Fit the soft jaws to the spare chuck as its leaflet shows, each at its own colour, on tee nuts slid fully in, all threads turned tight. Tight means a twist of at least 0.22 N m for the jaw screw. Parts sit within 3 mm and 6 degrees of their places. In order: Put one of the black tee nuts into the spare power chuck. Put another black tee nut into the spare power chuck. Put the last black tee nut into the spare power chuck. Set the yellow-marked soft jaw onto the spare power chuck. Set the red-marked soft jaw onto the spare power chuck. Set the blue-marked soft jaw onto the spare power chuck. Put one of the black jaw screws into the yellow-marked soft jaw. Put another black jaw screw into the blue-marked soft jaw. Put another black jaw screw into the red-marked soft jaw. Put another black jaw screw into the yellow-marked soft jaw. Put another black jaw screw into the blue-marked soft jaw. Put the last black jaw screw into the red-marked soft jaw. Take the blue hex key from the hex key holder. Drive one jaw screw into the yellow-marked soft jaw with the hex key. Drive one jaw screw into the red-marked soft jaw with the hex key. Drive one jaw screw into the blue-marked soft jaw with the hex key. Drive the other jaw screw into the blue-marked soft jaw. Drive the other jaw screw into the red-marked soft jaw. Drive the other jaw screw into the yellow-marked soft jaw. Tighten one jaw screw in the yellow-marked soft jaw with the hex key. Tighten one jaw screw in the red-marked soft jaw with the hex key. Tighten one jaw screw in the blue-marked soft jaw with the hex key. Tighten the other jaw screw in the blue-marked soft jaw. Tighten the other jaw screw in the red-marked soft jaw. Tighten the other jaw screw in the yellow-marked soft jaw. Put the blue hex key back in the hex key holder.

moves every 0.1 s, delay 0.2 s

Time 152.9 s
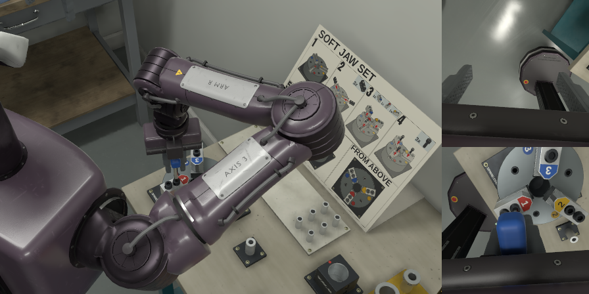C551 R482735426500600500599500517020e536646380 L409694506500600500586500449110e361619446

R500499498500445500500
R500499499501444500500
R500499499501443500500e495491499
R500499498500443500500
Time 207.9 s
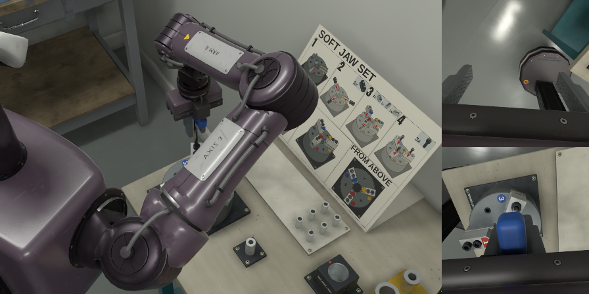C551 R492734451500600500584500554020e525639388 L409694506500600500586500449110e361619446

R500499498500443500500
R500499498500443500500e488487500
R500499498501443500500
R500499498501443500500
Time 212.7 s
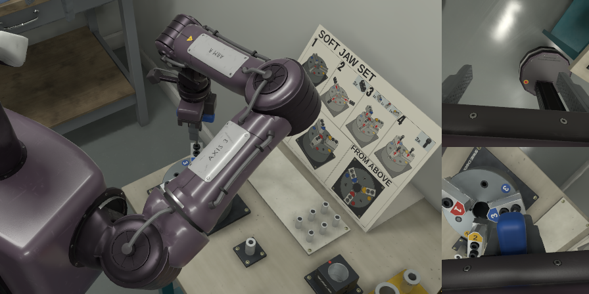C551 R492736451500600500531500595020e527644389 L409694506500600500586500449110e361619446

R500500498500558500500e500502502
R501500498500558500500e499501502
R501498498500543501500e498498501
R500495498500518501500
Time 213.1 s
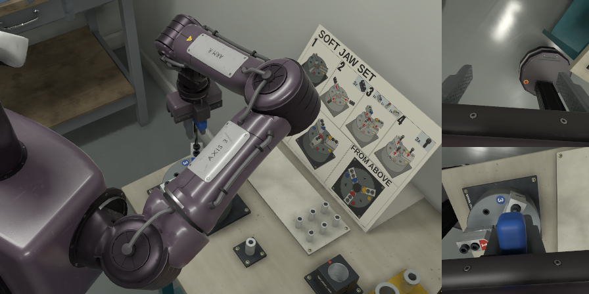C551 R492736451500600500593500536020e527644389 L409694506500600500586500449110e361619446

R500493499500490500500
R500496499500463500500
R500499498501448500500
R500499498501444500500
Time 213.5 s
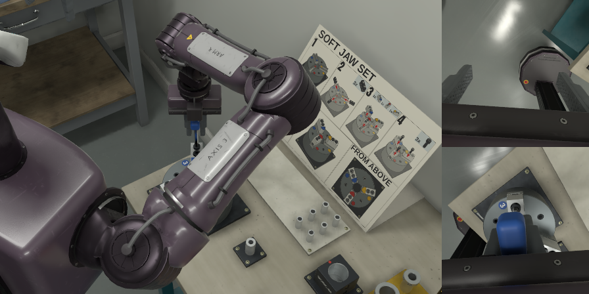C551 R492735451500600500600500507020e527642388 L409694506500600500586500449110e361619446

R500499499500444500500
R500499499500443500500e489487501
R500499498500443500500
R501499498501443500500
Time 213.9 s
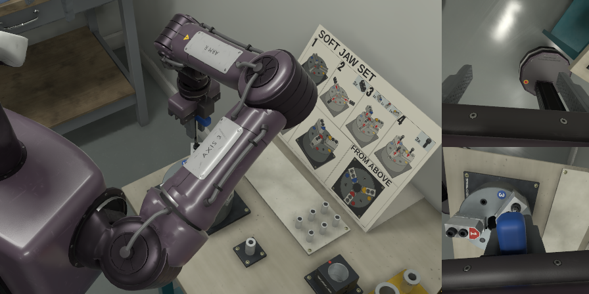C551 R492735451500600500562500578020e524638388 L409694506500600500586500449110e361619446

R501499498501443500500e488487499
R501499498501443500500
R500499498500443500500e493495501
R500499498500443499500e497499502
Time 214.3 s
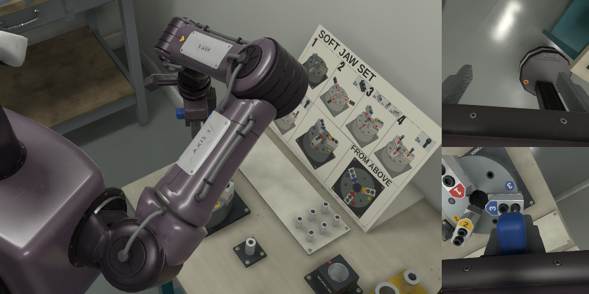C551 R492735451500600500479500598020e520632387 L409694506500600500586500449110e361619446

R500499499501443500500e498500502
R501499499500443500500e500502502
R501499498500443500500e501503502
R500499498500443500500e498500502
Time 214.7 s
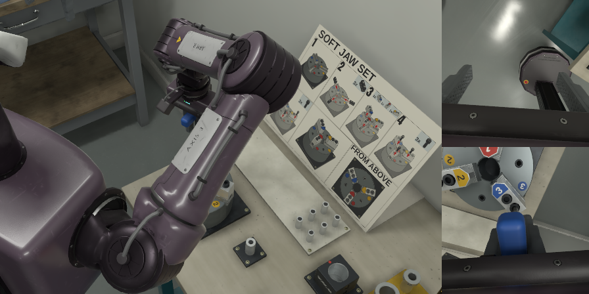C551 R492735451500600500411500546020e518630387 L409694506500600500586500449110e361619446

R500499498500443500500e498501502
R500499498500443500500e499502502
R501499499500443500500e499501502
R501499499500443500500e498500502
